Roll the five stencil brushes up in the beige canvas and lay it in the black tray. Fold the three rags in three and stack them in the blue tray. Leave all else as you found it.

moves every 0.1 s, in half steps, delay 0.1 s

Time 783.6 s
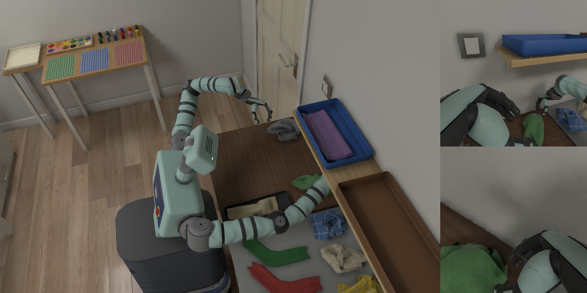C550 R594863480468591528594527521036t513515604i518564605m503564605e527824417 L522791524516571431403500477034t512484604i518438605m504437605e438795589

hold
hold
hold
R494496497
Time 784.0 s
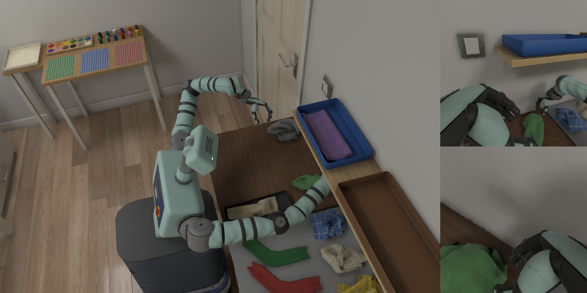C550 R594863480468591528594526521036t513515604i518564605m503564605e527824417 L522792524516571431403500477034t512484604i518438605m504437605e438795589

hold
hold
hold
R492508499
R488518502
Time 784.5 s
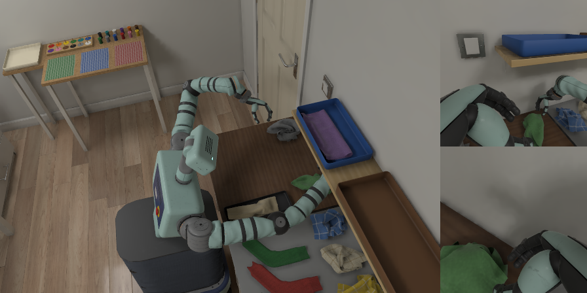C550 R594863480468591528594526521036t513515604i518564605m503564605e527825416 L522792524516571431403500477034t512484604i518438605m504437605e438795589

R487520504
R487518504
R487520504
R487518504
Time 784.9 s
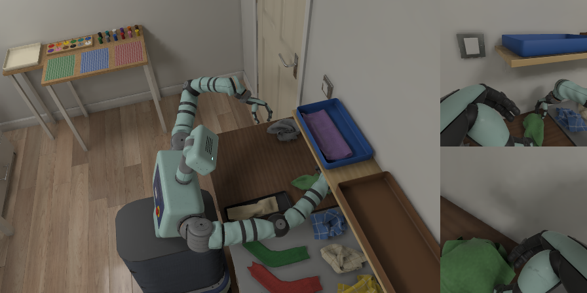C550 R592868481468591527594526521036t513515604i518564605m503564605e527828415 L522792524516571431403500477034t512484604i518438605m504437605e438795589

hold
R494500497
R496498497
Rt500505500i500495500m500495500
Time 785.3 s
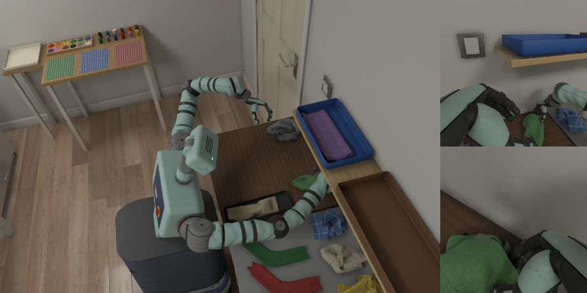C550 R591871482468591528594526521036t513515604i518564605m503564605e527830415 L522792524516571431403500477034t512484604i518438605m504437605e438795589

hold
Rm500495500
Rt500504500i500495500m500495500
Rm500495500
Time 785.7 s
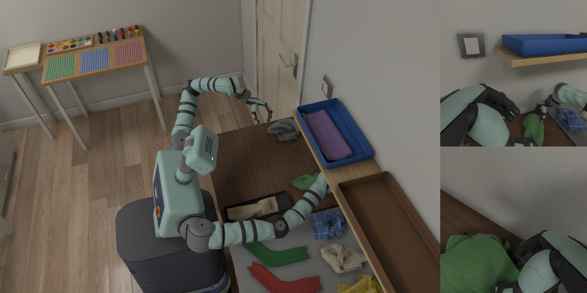C550 R591871482468591528594526521027t513519604i518559605m503559605e527830415 L522792524516571431403500477034t512484604i518438605m504437605e438795589

Rt500503500i500495500m500495500
Rt500503500i500495500m500495500
Rt500504500i500495500m500495500
Ri500495500m500495500
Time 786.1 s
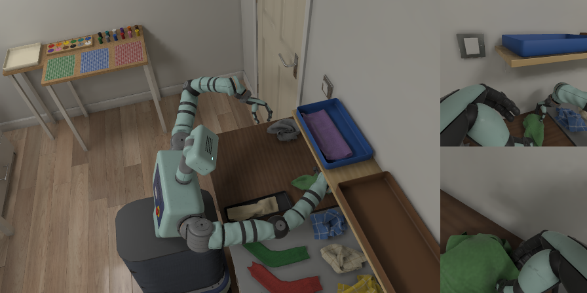C550 R591871482468591528594526521018t513522604i518554605m503553605e527830415 L522792524516571431403500477034t512484604i518438605m504437605e438795589

Rt499504500i500495500m500495500
Rt499504500i500495500m500495500
Rt500504500i500495500m500495500
Rt500504500i500494500m500495500
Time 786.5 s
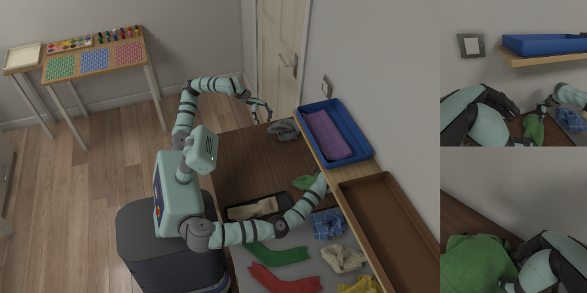C550 R591871482468591528594526521008t513527604i518548606m503547605e527830415 L522792524516571431403500477034t512484604i518438605m504437605e438795589

Rt500504500i500494499m500495500
Rt500504500i500493498m500494500
Rt500505500
hold
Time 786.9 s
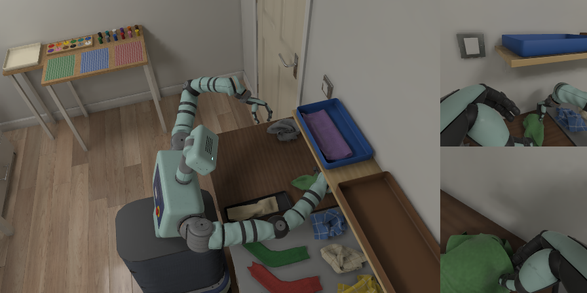C550 R591871482468591528594526521001t513529605i518543605m503542606e527830415 L522792524516571431403500477034t512484604i518438605m504437605e438795589

Rt501511497i499495498m501495497
Rt502519493i498489496m501492496
Rt503525489i498485493m502490494
Rt503524490
hold
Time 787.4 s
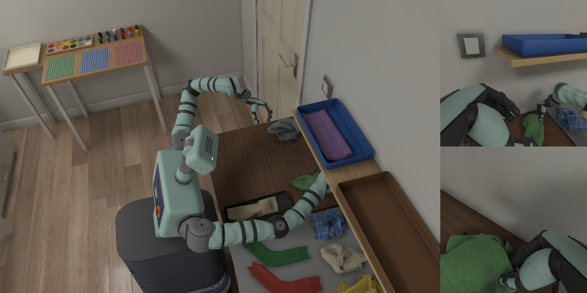C550 R591871482468591528594526521000t513531605i517543606m502539605e527830415 L522792524516571431403500477034t512484604i518438605m504437605e438795589

Rm502493496
hold
hold
R494478499501500496500
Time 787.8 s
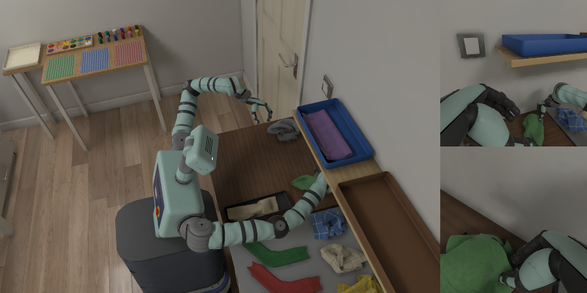C550 R591871482468591528594526521000t514531605i518543606m504539606e527830415 L522792524516571431403500477034t512484604i518438605m504437605e438795589

R490462501499500490500
R486456502500500488500
R481456505499500490500
R478456509499498490500
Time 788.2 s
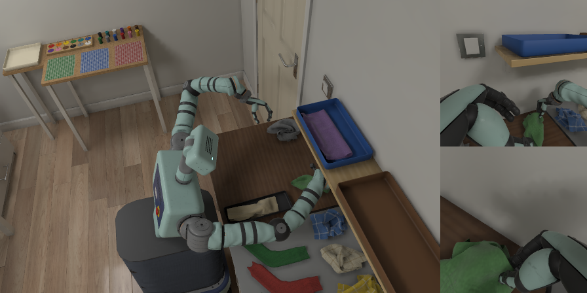C550 R589864483475593527596520521000t514531605i518543606m504539606e528828411 L522792524516571431403500477034t512484604i518438605m504437605e438795589

R474458510499498490500
R461458515500500488500
R449458519500500486500
R434460523500498484500
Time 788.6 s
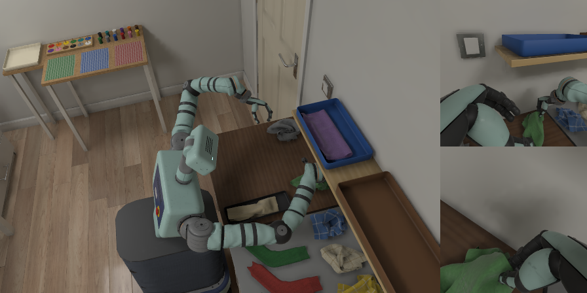C550 R583855486483595526597511522000t514531605i518543606m504539606e528826407 L522792524516571431403500477034t512484604i518438605m504437605e438795589

R421460527500498484500
R418458524500500486500
R418456520498500488500
R425450513499500490500
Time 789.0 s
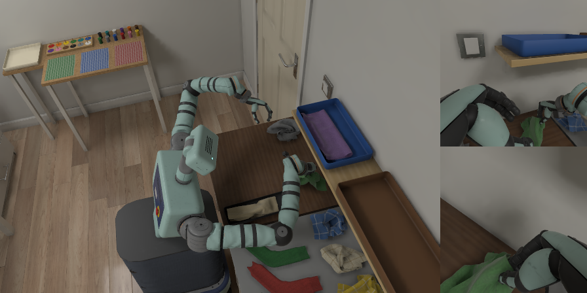C550 R567847492495596526598499522000t514531605i518543606m504539606e529823404 L522792524516571431403500477034t512484604i518438605m504437605e438795589

R430442506501500492500e502460500
R433436502
R435432501501498496500
R442428498501498494500
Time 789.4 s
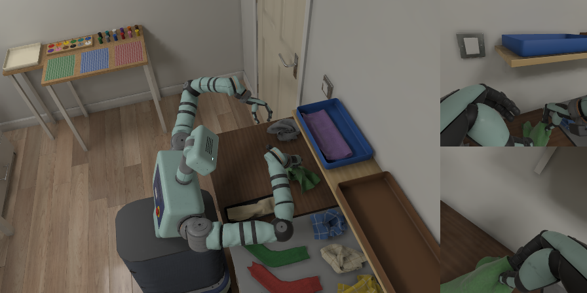C550 R550832494501596527597492522000t514531605i518543606m504539606e529811404 L522792524516571431403500477034t512484604i518438605m504437605e439795589

R450426495501500496500
R459426492501500496500
R465428491501500496500
R471426492501500496500
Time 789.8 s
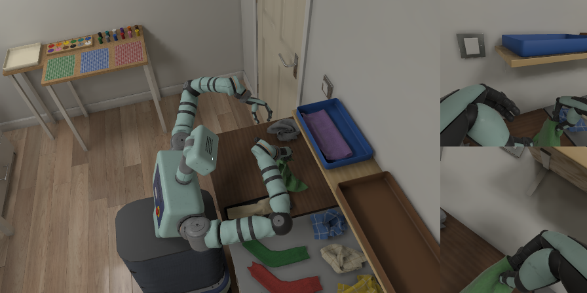C550 R541817493505596527597488522000t514531605i518543606m504539606e527799405 L522792524516571431403500477034t512484604i518438605m504437605e439795589

R473424492501500496500
R475424492503500496500
R479422493503500496500
R485420494501500496500
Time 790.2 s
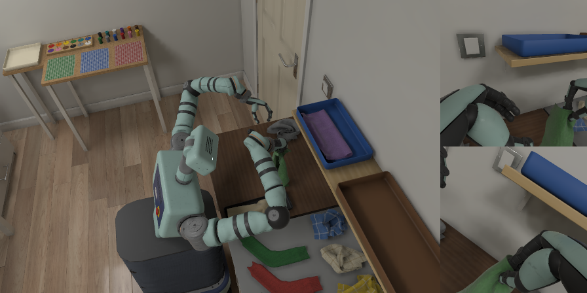C550 R536801492508595529596485522000t514531605i518543606m504539606e523787405 L522792524516571431403500477034t512484604i518438605m504437605e439795589

R490426497501500496500e486468514
R494454497
hold
R499496496
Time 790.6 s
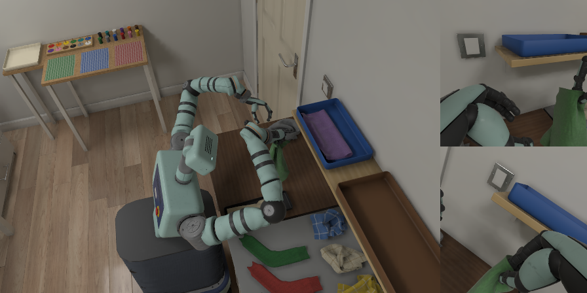C550 R535791492510595529596484522000t514531605i518543606m504539606e521782406 L522792525516571431403500477034t512484604i518438605m504437605e439795589

hold
hold
hold
hold
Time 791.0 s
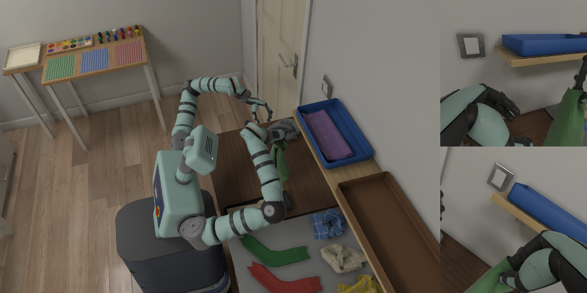C550 R535791492510595529596484522000t514531605i518543606m504539606e521782406 L522792524516571431403500477034t512484604i518438605m504437605e439795589

R500496498
hold
hold
hold
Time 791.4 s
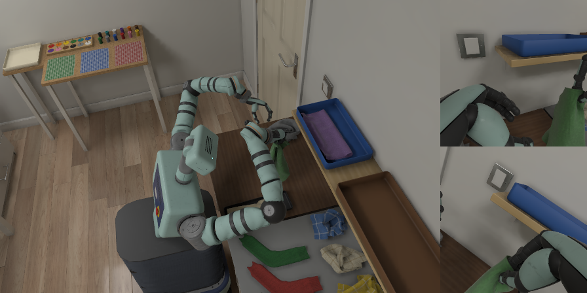C550 R535791492510595529596484522000t514531605i518543606m504539606e521782406 L522792524516571431403500477034t512484604i518438605m504437605e439795589

hold
hold
hold
hold
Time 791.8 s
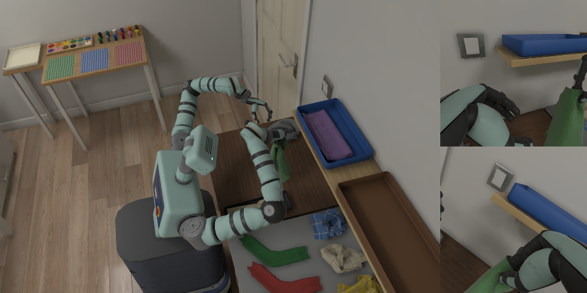C550 R535791492510595529596484522000t514531605i518543606m504539606e521782406 L522792524516571431403500477034t512484604i518438605m504437605e439795589

hold
hold
hold
hold
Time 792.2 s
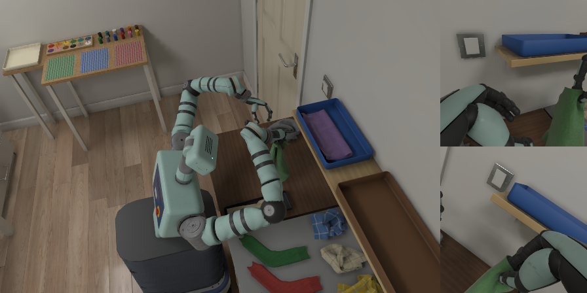C550 R535791492510595529596484522000t514531605i518543606m504539606e521782406 L522792524516571431403500477034t512484604i518438605m504437605e439795589

hold
hold
hold
hold
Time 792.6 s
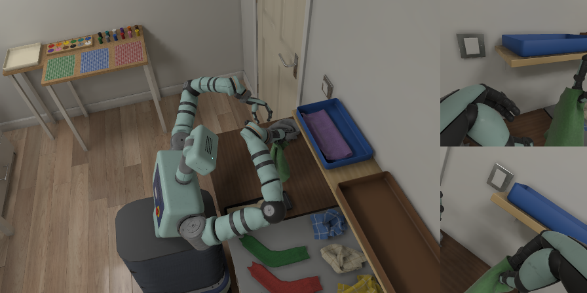C550 R535791492510595529596484522000t514531605i518543606m504539606e521782406 L522792524516571431403500477034t512484604i518438605m504437605e439795589

hold
hold
hold
hold
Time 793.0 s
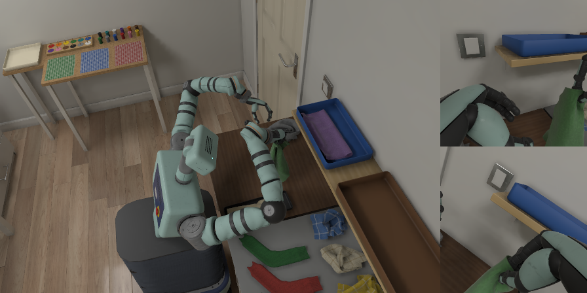C550 R535791492510595529596484522000t514531605i518543606m504539606e521782406 L522792524516571431403500477034t512484604i518438605m504437605e439795589

hold
hold
hold
hold
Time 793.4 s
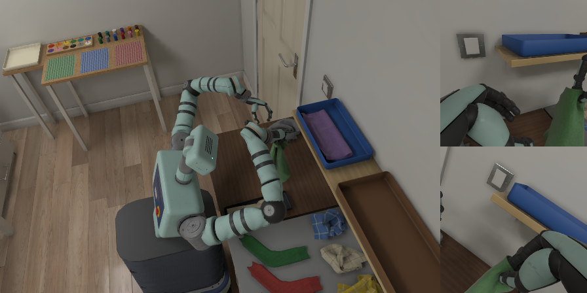C550 R535791492510595529596484522000t514531605i518543606m504539606e521782406 L522792524516571431403500477034t512484604i518438605m504437605e439795589

hold
hold
hold
hold
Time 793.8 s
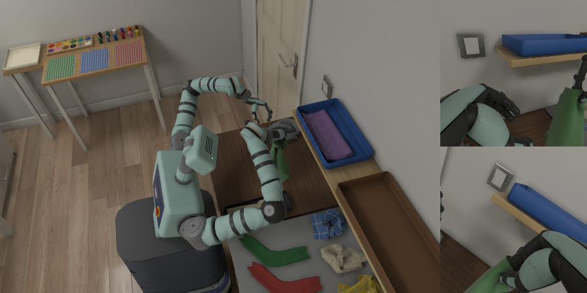C550 R535791492510595529596484522000t514531605i518543606m504539606e521782406 L522792524516571431403500477034t512484604i518438605m504437605e439795589

hold
hold
hold
R497496495 L498494498
R495484495500500498500e491478493 L494482497e506496499
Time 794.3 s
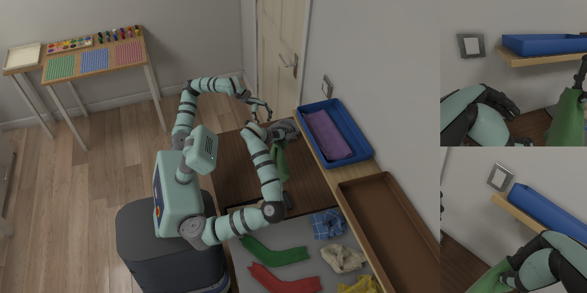C550 R535791492510595529596484522000t514531605i518543606m504539606e521782406 L522792524516571431403500477034t512484604i518438605m504437605e439795589

R492466497e476448484 L493466495500500498500e504482499
R490450497500500498500e470432484 L491450495e501466496
R491442495e471432488 L490442497e503458494
R497444495e475438490 L496446497e505456493
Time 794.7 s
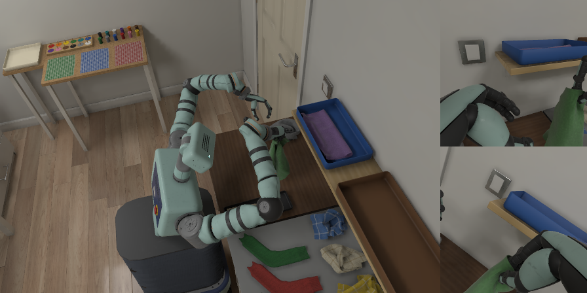C550 R534782492511595529596482522000t514531605i518543606m504539606e514767403 L521783524517570431403501477034t512484604i518438605m504437605e438788588

R502450498e479444493 L502452498e503456492
R502458498e480450495 L504456499e501458494
R502460498e482454495 L502460498e499460494
R500462498e486460498 L500462498e499464494
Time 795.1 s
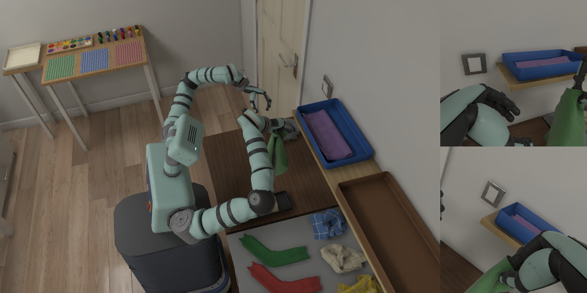C550 R534773492511595529596482522000t514531605i518543606m504539606e510757402 L521773524517570431403501477034t512484604i518438605m504437605e438780587

R501464496e488462498 L500464498e501464494
R501466496e488462498 L502468498e501464494
R502476498e490466499 L503476496e499468496
R504492499500500502500e496484499 L502490498500500502500
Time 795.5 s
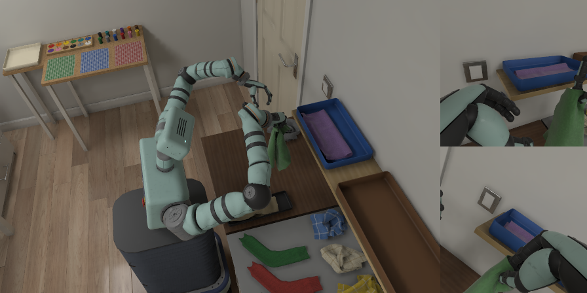C550 R535764492511595529596482522000t514531605i518543606m504539606e506746401 L522765524517570431403501477034t512484604i518438605m504437605e437770585

R502500498 L502500498
hold
hold
hold
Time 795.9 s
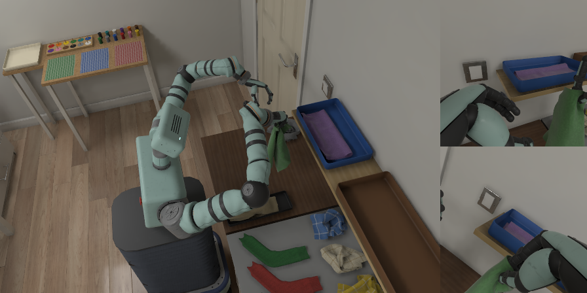C550 R535765492510595528596484522000t514531605i518543606m504539606e506745401 L523766525516570431403500477034t512484604i518438605m504437605e437770585

hold
hold
R495480491491502495500 L496504497494500497500
R496468485479504491500 L498512498488500496500
